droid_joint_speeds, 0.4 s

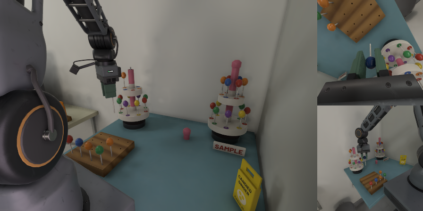R joints -31 13 114 0 53 55, 401 206 213, 0 0 -100, 41 91 0, 22. Torso joints 513. Base. Camera 20 -264 385, 78 52 -36, 55 -84 -1

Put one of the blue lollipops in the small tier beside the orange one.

[0.06, 0.44, -1.09, 0.00, 0.67, -1.18, 0.83, 0.000, 0.000, 0.000, 0.000]
